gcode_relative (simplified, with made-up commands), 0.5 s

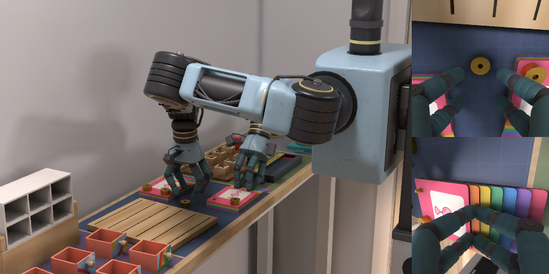R 379 -131 842, 1 54 -84, 1 -84 -54, 0, tips 19 -10 131, 19 1 126, -19 -2 126, -19 -15 130. L 474 -6 858, 0 -9 -100, 100 0 0, 34, tips 18 25 131, 19 -25 131, -19 -25 131, -19 25 131. Base. Camera -336 1298 1455, 48 -83 -29, -87 -50 -1

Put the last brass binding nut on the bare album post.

T2 G91 G1 X-0.1 Y0.1 Z-13.9 A0.0 B0.0 C0.0 S27.8
T2 M100 (thumb) 0.0 -2.9 -0.5
T2 M100 (index) 0.0 3.9 -0.3
T2 M100 (middle) 0.0 3.8 -0.5
T2 M100 (ring) 0.0 -3.6 -0.5
